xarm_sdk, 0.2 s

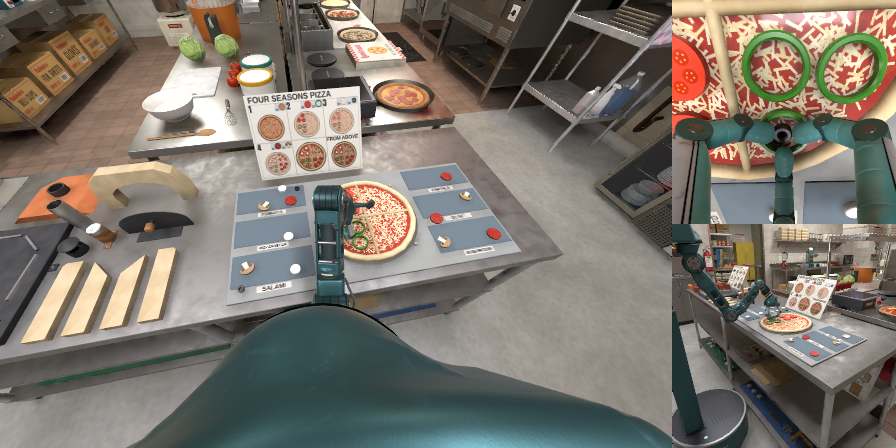R 499 -97 31, 0 0 -100, -85 53 0, 20, tips 0 -19 136, 15 9 136, -15 9 136. Base. Head -10 55. Camera 101 -13 650, 56 -10 -82, -18 -98 0
arm.set_servo_cartesian([499.3, -96.9, 30.9, -179.8, 0.2, -121.8])
arm.set_gripper_position(113)
arm.move_thumb(0.0, -18.9, 135.7)
arm.move_index(15.4, 8.9, 136.3)
arm.move_middle(-15.4, 8.9, 136.3)
base.move(0.0, 0.0, 0.0)
head.move(-10.5, 55.0)

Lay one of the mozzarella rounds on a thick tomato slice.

arm.set_servo_cartesian([500.7, -87.5, 49.0, -179.8, 0.2, -121.6])
arm.set_gripper_position(159)
arm.move_thumb(0.0, -23.9, 136.2)
arm.move_index(20.9, 11.9, 136.3)
arm.move_middle(-20.9, 11.9, 136.3)
head.move(-10.4, 55.0)
